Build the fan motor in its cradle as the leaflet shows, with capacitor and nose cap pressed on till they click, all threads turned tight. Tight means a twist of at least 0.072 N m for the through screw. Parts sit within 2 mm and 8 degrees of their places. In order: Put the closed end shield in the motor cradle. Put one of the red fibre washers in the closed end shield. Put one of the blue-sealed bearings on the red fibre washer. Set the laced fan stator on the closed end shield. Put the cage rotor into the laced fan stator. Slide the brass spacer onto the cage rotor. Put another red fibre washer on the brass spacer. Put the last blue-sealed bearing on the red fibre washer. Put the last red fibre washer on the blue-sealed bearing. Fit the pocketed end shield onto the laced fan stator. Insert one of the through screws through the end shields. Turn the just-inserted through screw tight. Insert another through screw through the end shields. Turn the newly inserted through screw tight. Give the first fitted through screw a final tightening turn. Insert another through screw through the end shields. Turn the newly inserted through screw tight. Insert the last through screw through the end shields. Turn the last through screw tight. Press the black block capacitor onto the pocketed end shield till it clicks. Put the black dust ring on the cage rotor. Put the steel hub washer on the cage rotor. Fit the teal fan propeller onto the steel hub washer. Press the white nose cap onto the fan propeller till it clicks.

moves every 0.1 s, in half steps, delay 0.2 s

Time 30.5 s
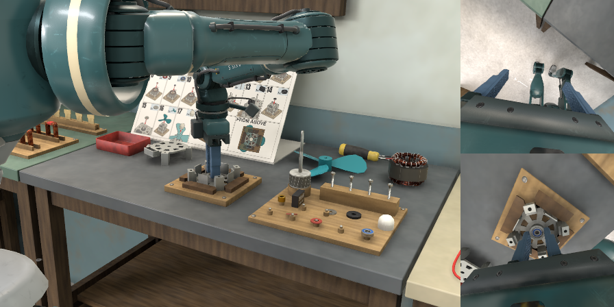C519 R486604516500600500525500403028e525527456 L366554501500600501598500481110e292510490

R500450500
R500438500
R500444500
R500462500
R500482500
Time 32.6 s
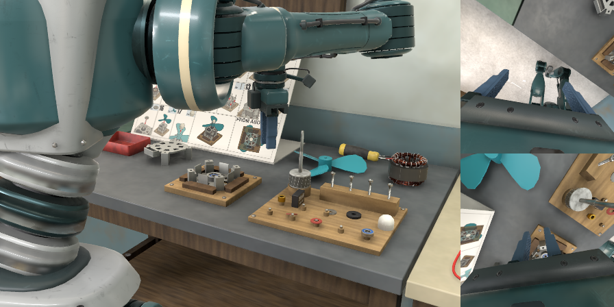C519 R517590524500600500524500403028e556522462 L398554510500600501598500481110e322510499

B509483500
B505490500
hold
hold
hold
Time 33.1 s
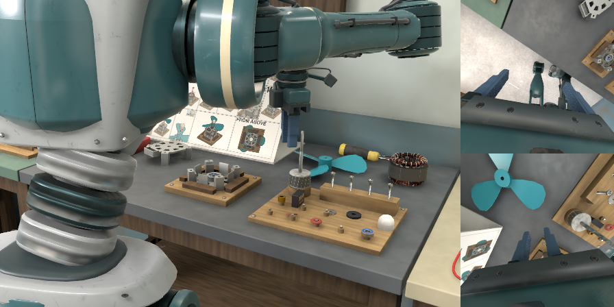C519 R527590527500600500524500403028e567522465 L408554513500600500598500481110e334510502

hold
hold
R512498500500502500500
R529498500500506500514
R555496499500512500500
R580492498500516500523
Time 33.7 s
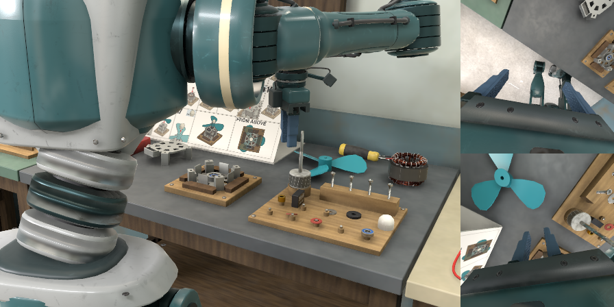C519 R528590527500600500524500403028e567522465 L407554513500600501598500481110e334510502

R603490496500522500500
R613490497500524500519
R619490498500526500500
R621490498500526500519
R623492499500526500500
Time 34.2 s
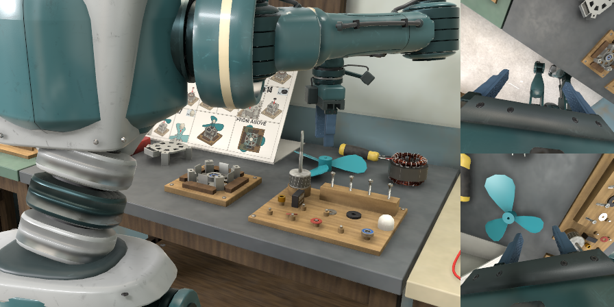C519 R550588527500600500508500400065e572522456 L407554513500600501598500481110e334510502

R621492496500524500520e501496496
R615492497500524498500e499494506
R611494498500524498500
R590500498500520500500
R566504499500514500500
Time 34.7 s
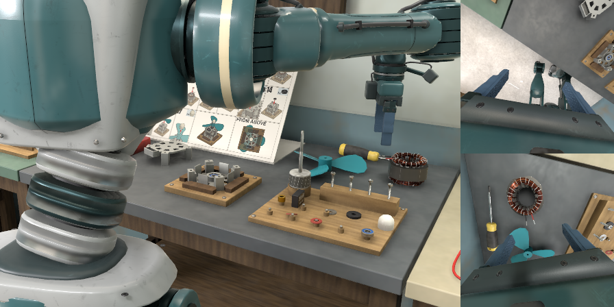C519 R582586527499600500485500401098e573522453 L407554513500600501598500481110e334510502

R533512501
R512518500
R502514500500500498500
R500506502
hold
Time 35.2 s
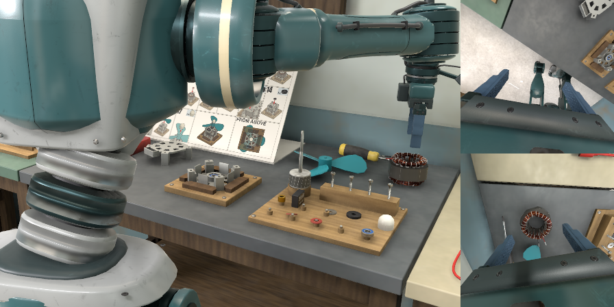C519 R596588527499600500474500403098e571523457 L407554513500600501598500481110e334510502

hold
hold
hold
R498510500500498500500
R498524502500496500500
R497544504500492500500
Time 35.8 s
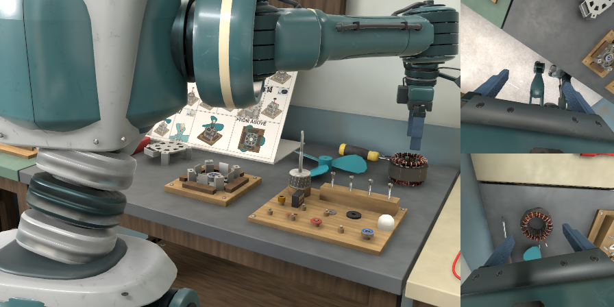C519 R596588527500600500474500403098e571523457 L407554513500600501598500481110e334510502

R497558505500490500500
R497558504
R498546502500496500500
R498532500
R500522500
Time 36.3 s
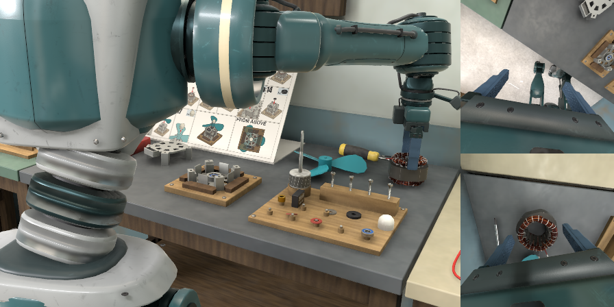C519 R596601528500600500480500402098e570528460 L407554513500600501598500481110e334510502

hold
hold
R500500500
R500500500500500500478
hold
hold
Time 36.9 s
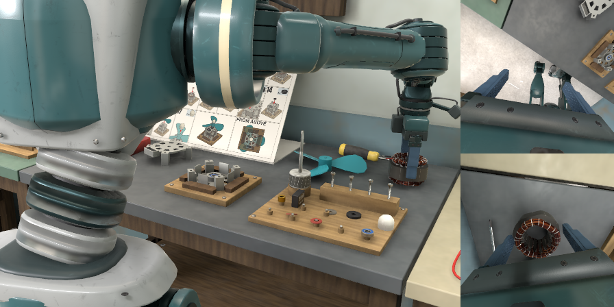C519 R596605528500600500481500402098e569530461 L407554513500600501598500481110e334509502

hold
hold
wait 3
R500488500
R498472500500502500500
R487444503500508500500
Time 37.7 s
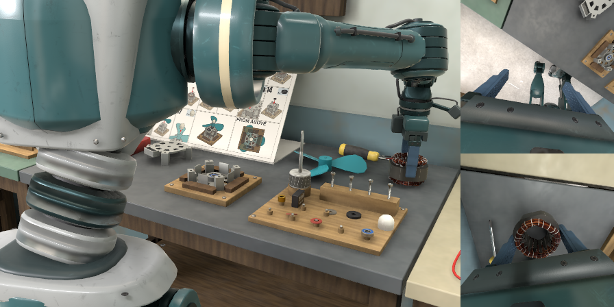C519 R596605528500600500481500402081e569530461 L407554513500600501598500481110e334509502

R470422506500516498500
R436418512500530498500
R405432513502544500500e507466485 Le500500500
R387452516502554500500e504476493
R380466510500558500500e500484502
